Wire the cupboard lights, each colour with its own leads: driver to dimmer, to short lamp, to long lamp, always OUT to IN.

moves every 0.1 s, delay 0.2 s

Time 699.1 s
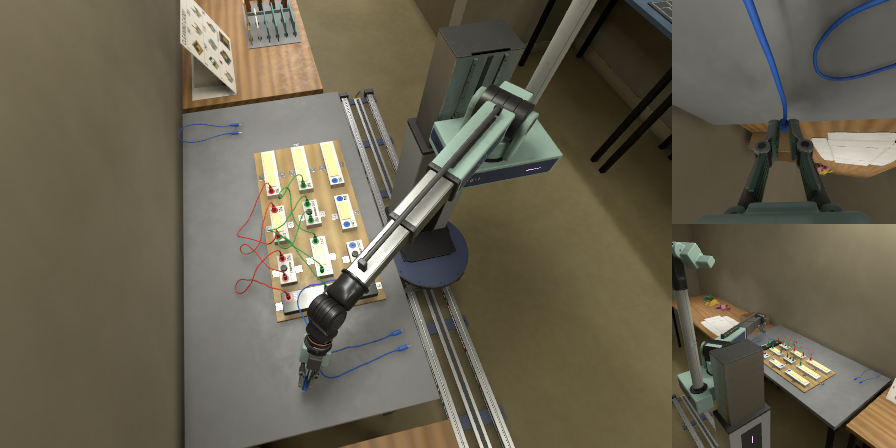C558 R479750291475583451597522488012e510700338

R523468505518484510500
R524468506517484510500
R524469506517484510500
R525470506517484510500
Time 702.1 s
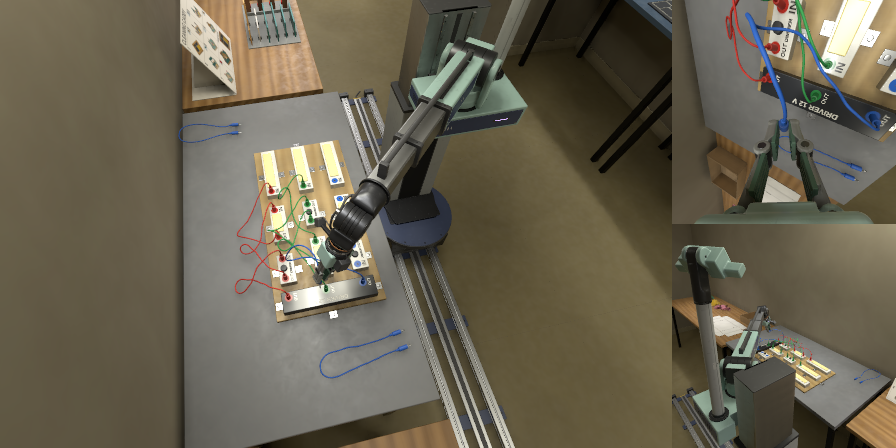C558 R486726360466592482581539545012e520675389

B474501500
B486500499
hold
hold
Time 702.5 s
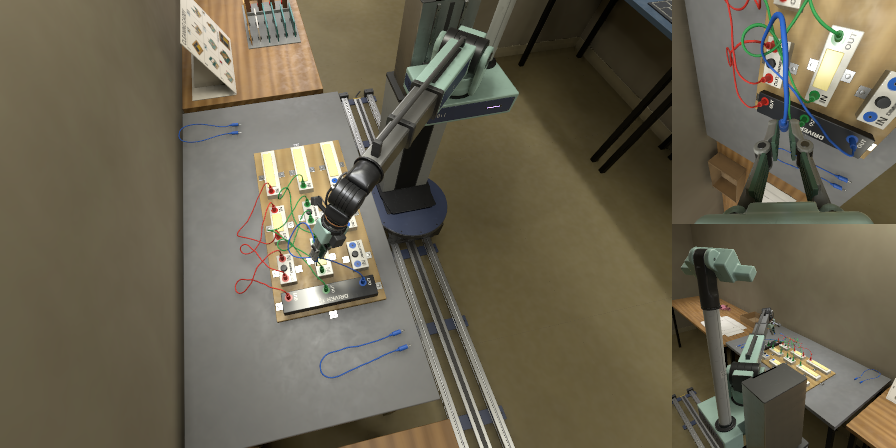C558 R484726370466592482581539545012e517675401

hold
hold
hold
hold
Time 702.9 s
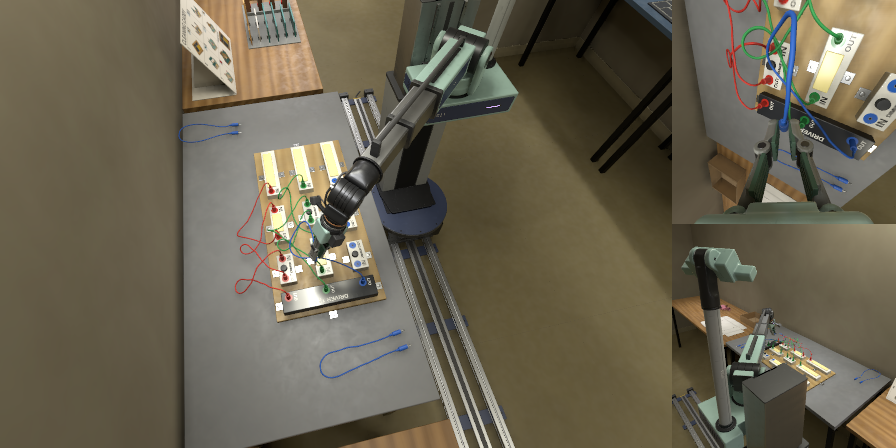C558 R484726369466592482581539545012e517675401

R506501501503498502500
R513503503506495503500
R524506505510491506500
R531508507513487508500
R536511508516485509500
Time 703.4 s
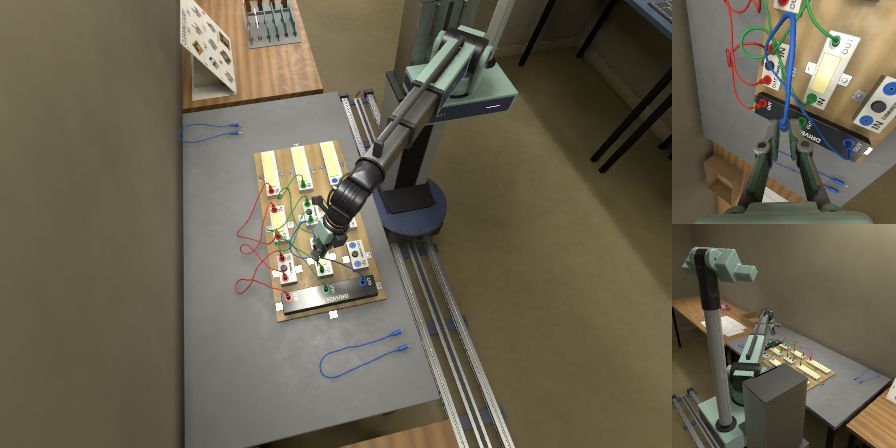C558 R489727370463592486576538552012e521676400

R539512508517484510500
R539513508518484510500
R539513508518484510500
R539514508518484510500
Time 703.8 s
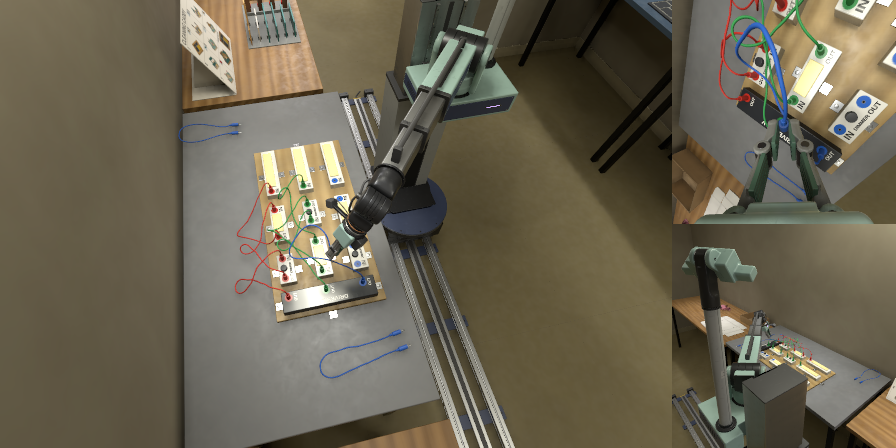C558 R499730372457590494564535568012e535680398

R539515507517484510500
R538516508517484510500
R538517508517484510500
R538518508518484510500
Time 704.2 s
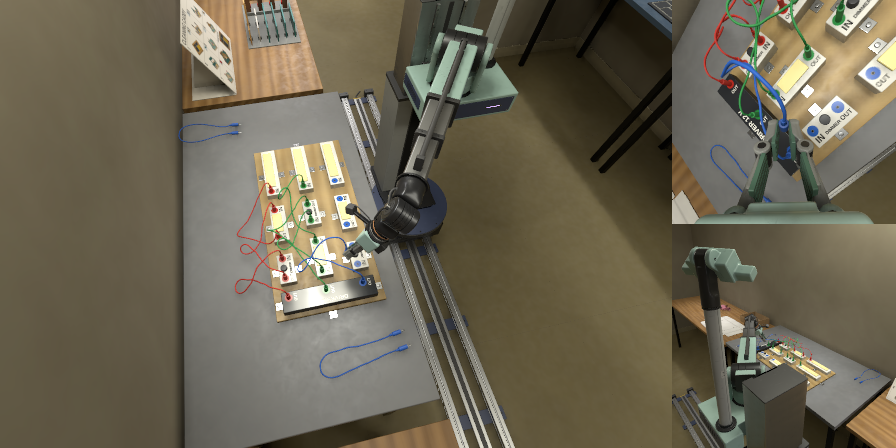C558 R511735375447585503547527584012e550686396

R538519508518484510500
R536521508518484510500
R534522507517484510500
R527522506515486508500
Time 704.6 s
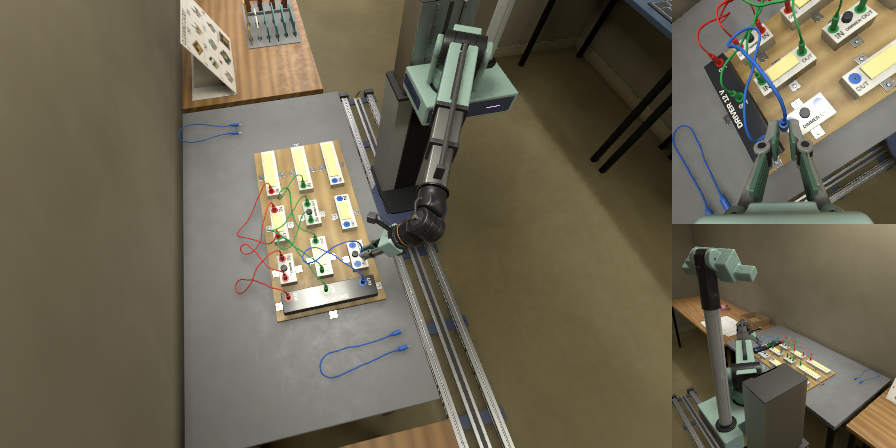C558 R523741377438578509529513595012e565695396

R518520504512489506500
R499517501508493504500
R481513498
R468510496
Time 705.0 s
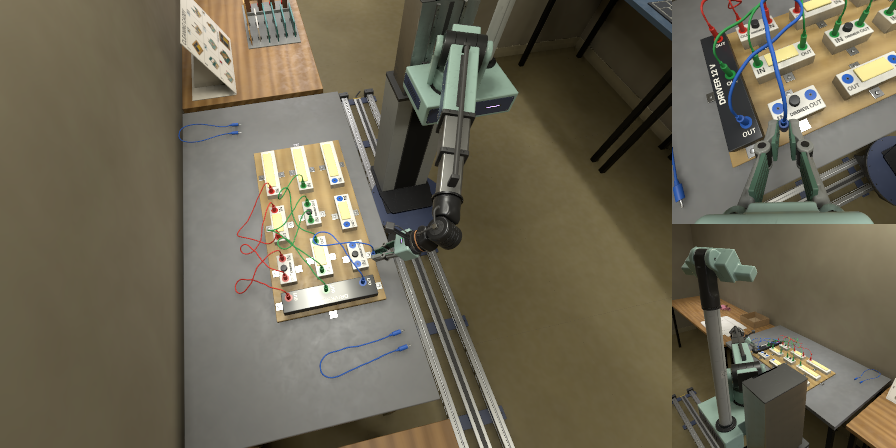C558 R529747378430571511516501599012e574703396

R464506495
R473502496
hold
R494500499
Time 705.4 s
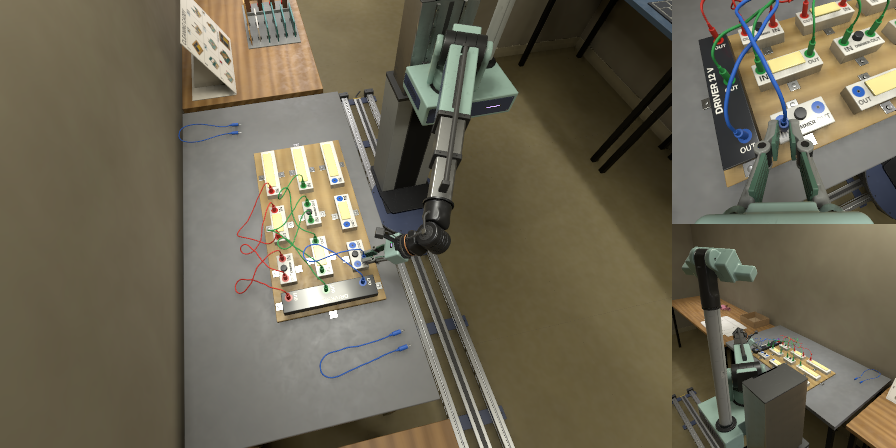C558 R519750377430571511515499599012e566706395

R498500500
hold
hold
hold
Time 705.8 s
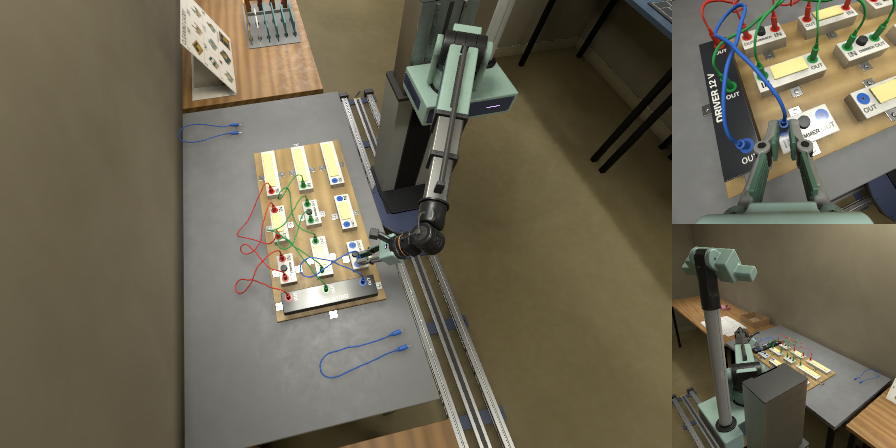C558 R518750377430570511515500599012e565706395

hold
hold
hold
hold
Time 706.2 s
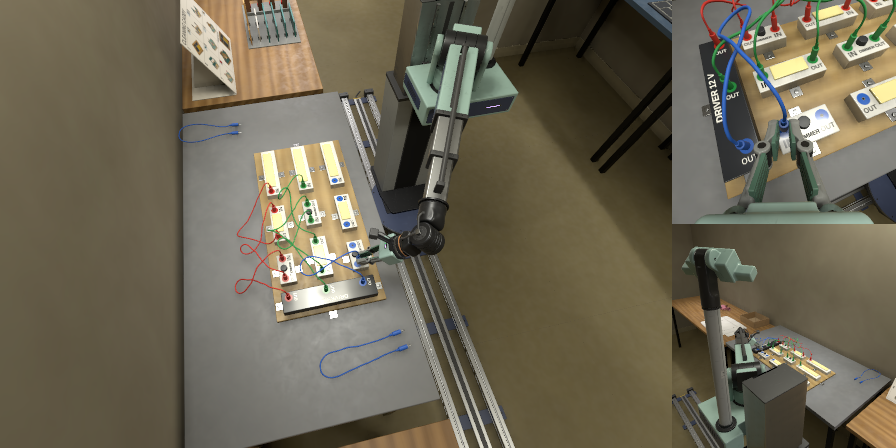C558 R518750377430570511515500599012e565706395

hold
hold
hold
hold
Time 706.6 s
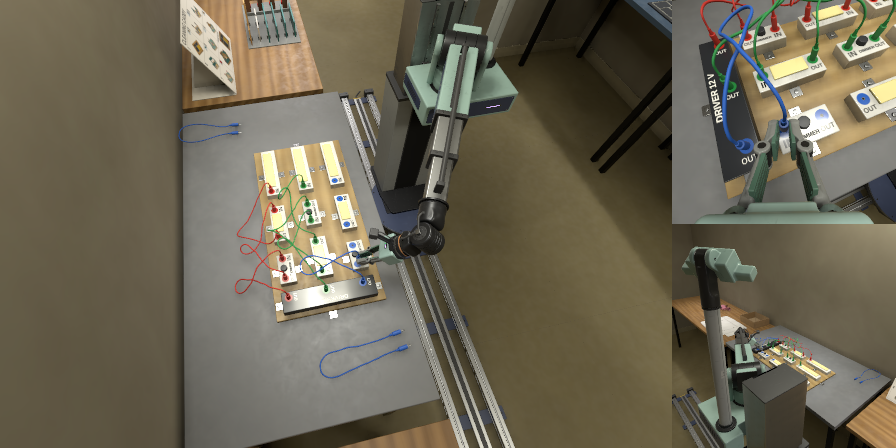C558 R518750377430570511515500599012e565706395

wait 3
R500503500
R500505500
R500507500
R500507500
R500506500
R500506500
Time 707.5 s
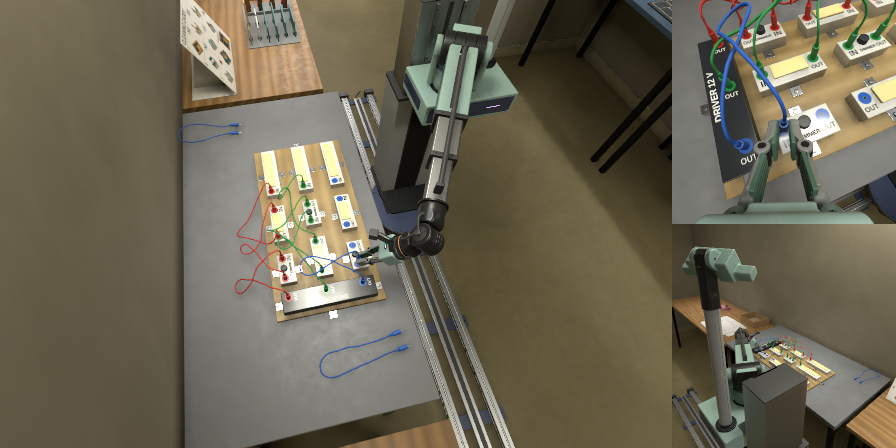C558 R518751377430570511515500599012e565707395

hold
hold
hold
R500504500
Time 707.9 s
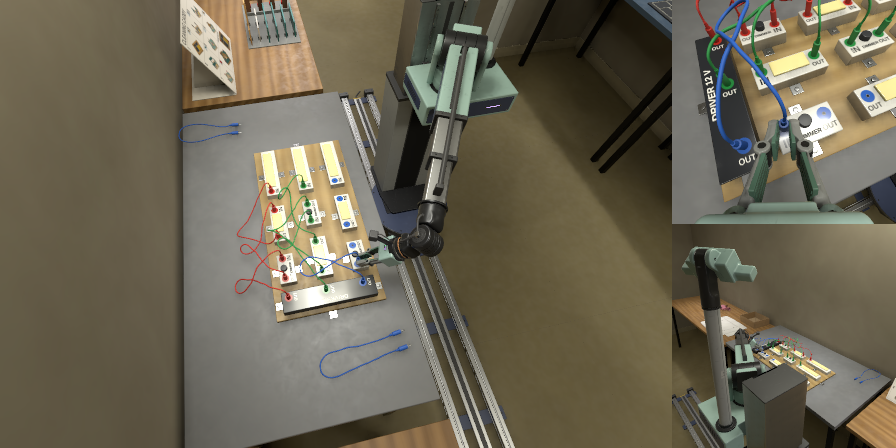C558 R518753377430570511515500599012e565709395

R500507500
R500510500
R500512500
R500512500
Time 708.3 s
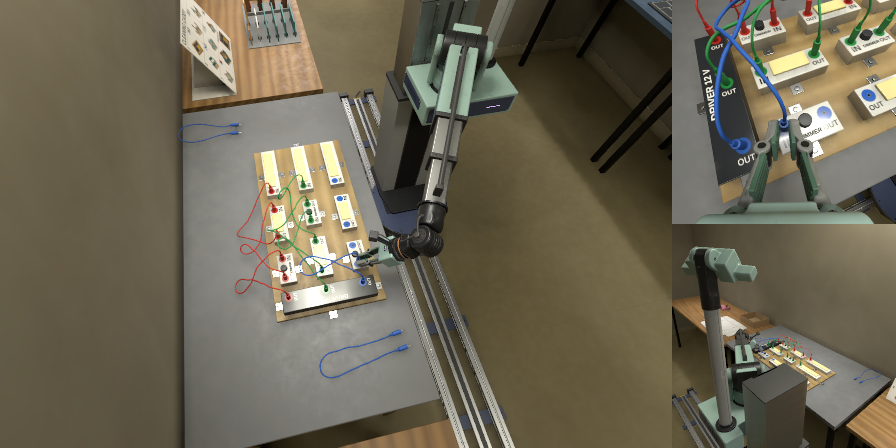C558 R518754377429570511515500599012e565710395

R500513500
R499513500
R500511500
hold
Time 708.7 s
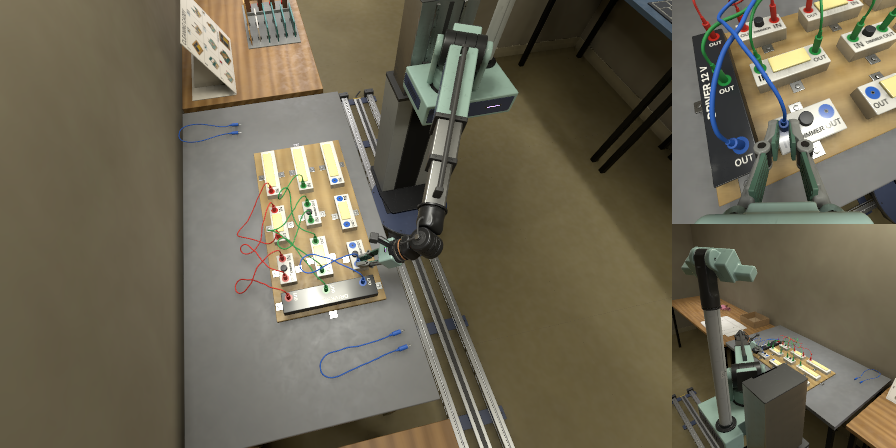C558 R518755377429569510514500599012e565712394

hold
R499510500
hold
hold
R499504500
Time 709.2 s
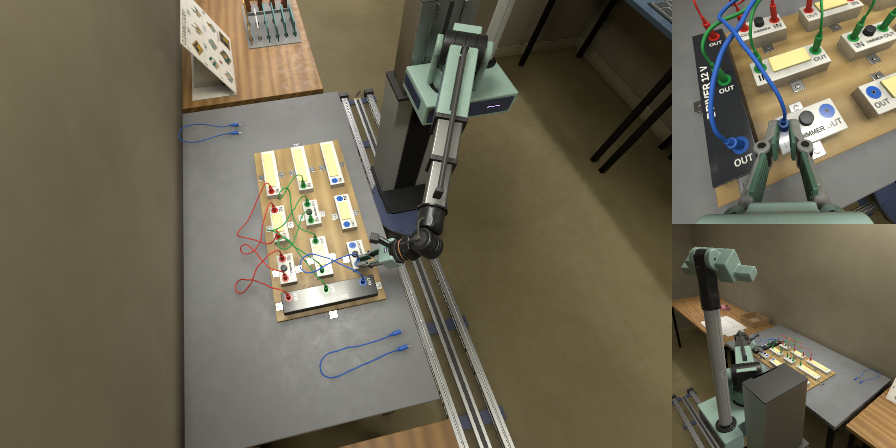C558 R518756377428569510514500599012e566712394

R499499500
R499498500
hold
hold
hold
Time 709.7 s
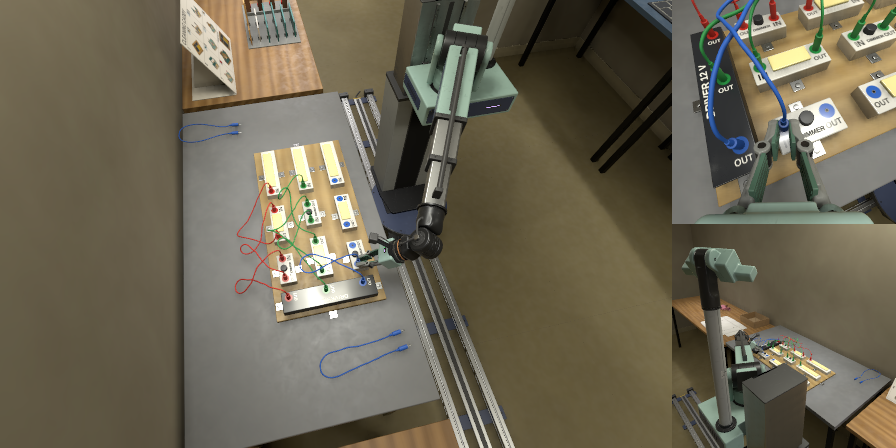C558 R518756377430571511515500599012e565711394

hold
R500498500500500500510
R500498500500500501508
hold
hold
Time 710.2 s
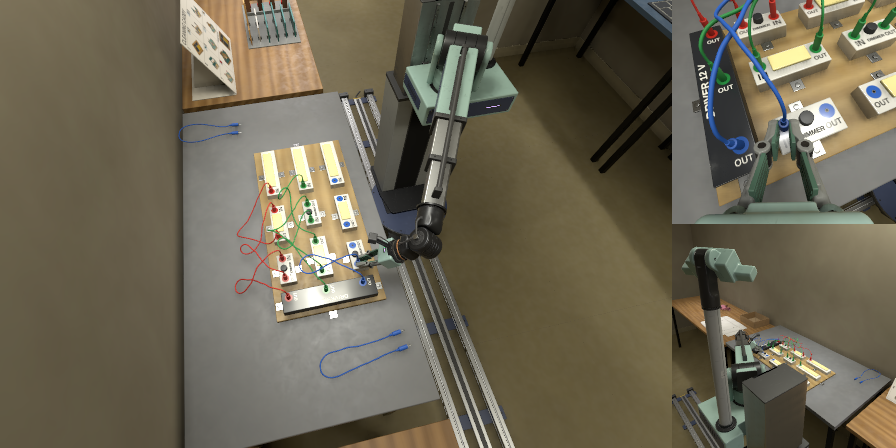C558 R518755377430571511515500599018e565711394

R504497499
R509490499
R513484498500499498500
R513482497500498494500
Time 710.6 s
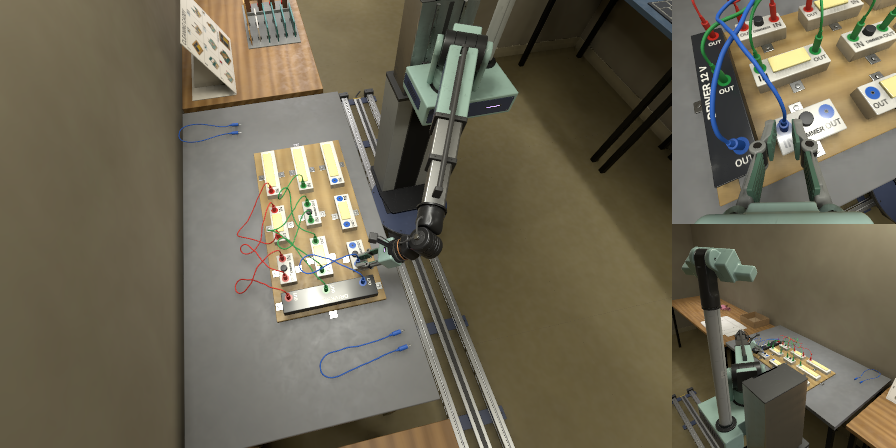C558 R518755377430570511515500599020e566710394

R512482493501497488500
R512481487502496482500
R513482480502495477529
R514485475503494475500
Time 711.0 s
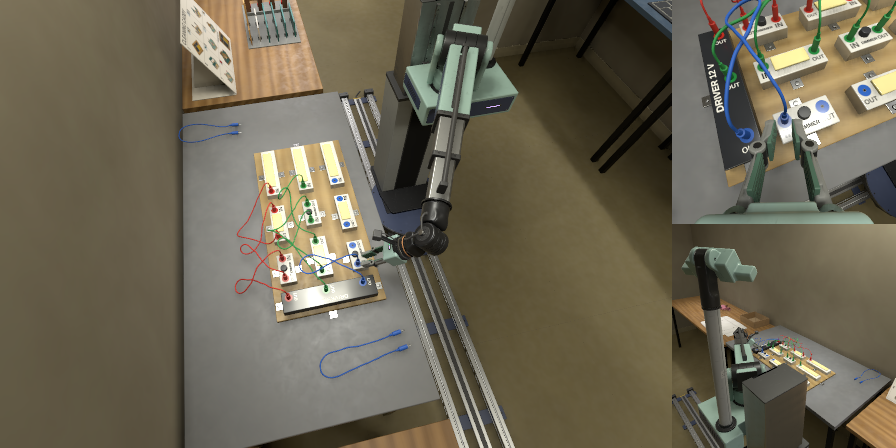C558 R522749375435575510513498599020e566702393

R514489471503494474500
R514492469503494474500
R513496468503494474500
R512498467502493474500
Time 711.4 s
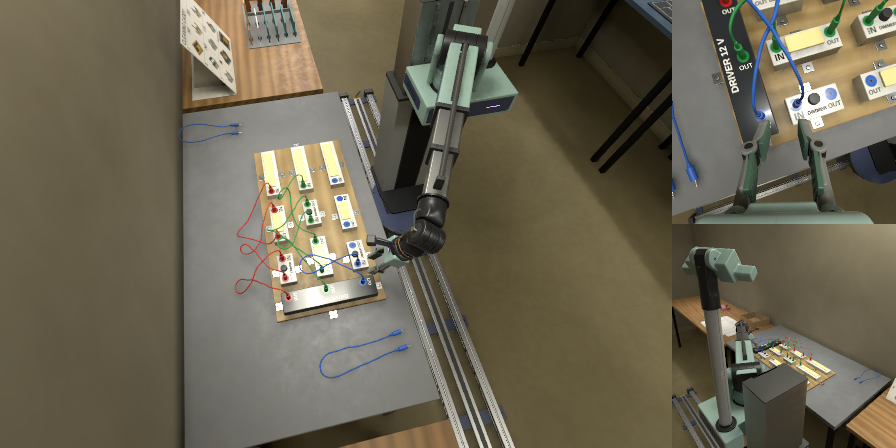C558 R526745368456589509506493600049e558692386

R511500467502493473500
R511502467503493473500
R511503466503494473500
R510504466503494474500
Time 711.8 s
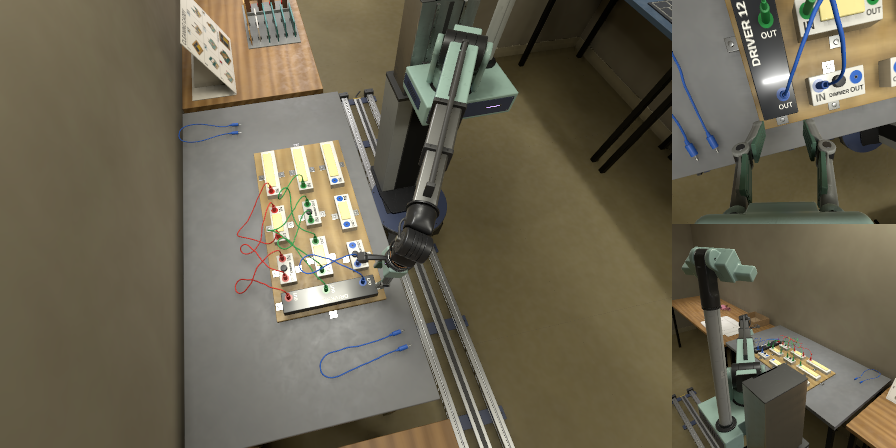C558 R530744358482598509496491599049e547688375

R510505466503494474500
R510506467502494474500
R509508467502494473500
R509509467503494473500
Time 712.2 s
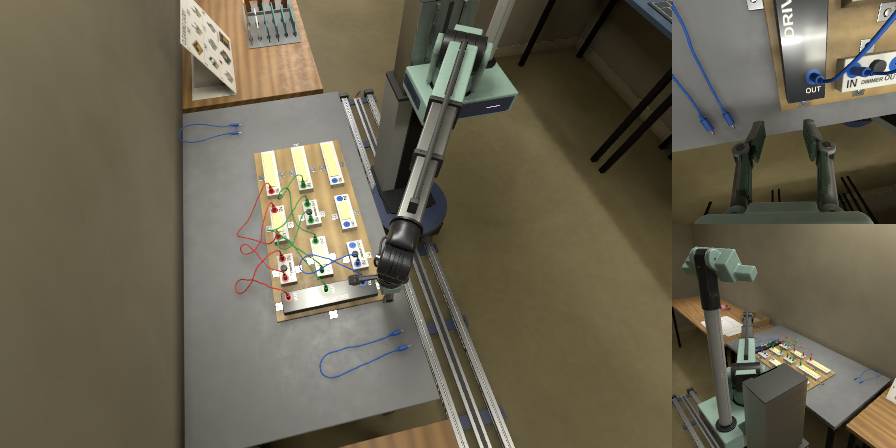C558 R533746347509599511487490599049e536689362

R509510467503494473500
R509511467503494474500
R508512467503494474500
R508514468502494474500
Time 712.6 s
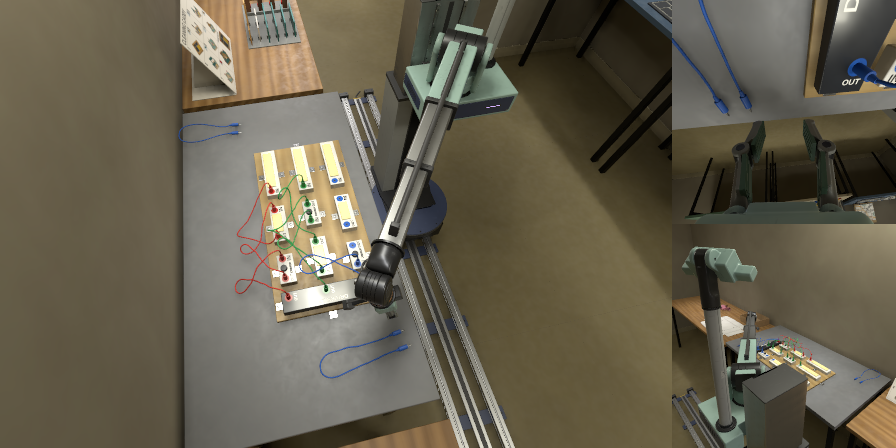C558 R537749336539591516477493597049e524696349

R508515471502494475500
R506515477502495479500
R504511485502496485500
R502508492
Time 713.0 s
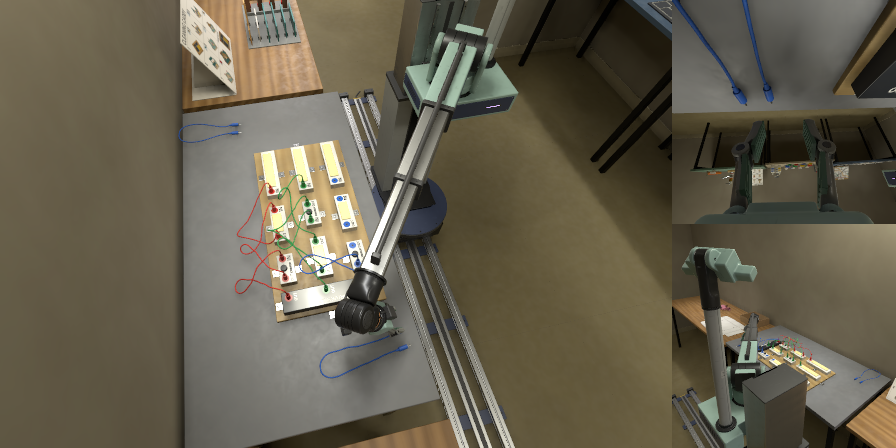C558 R539753327558579520470498595049e515707337

hold
hold
hold
R500514500500500500478
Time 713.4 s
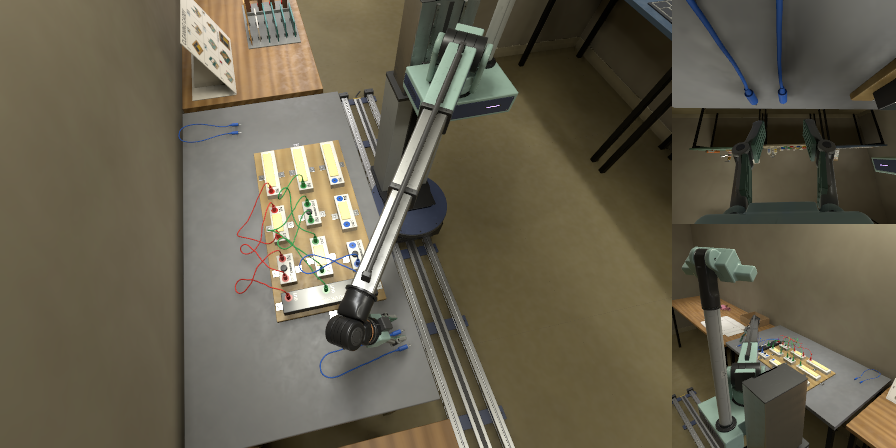C558 R539755324565572523467500594049e512711334

R499527500
R499532500500499500500
R499528500
R500519500
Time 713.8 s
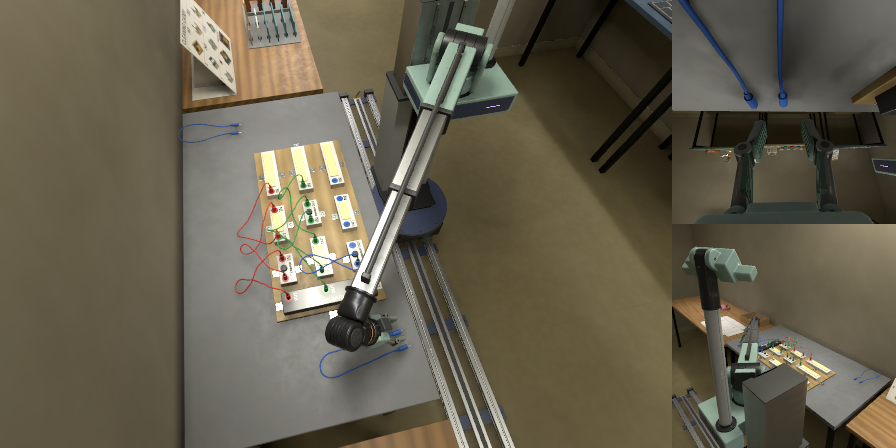C558 R539759324565572523467500594029e512717333

R500512500
R500508500
hold
hold
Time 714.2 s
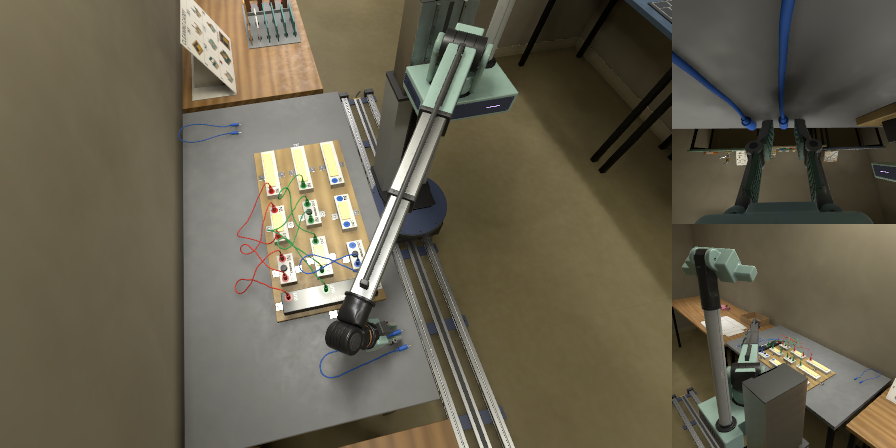C558 R539766324565572524466500594027e512721333

R500501500500500500473
hold
hold
hold
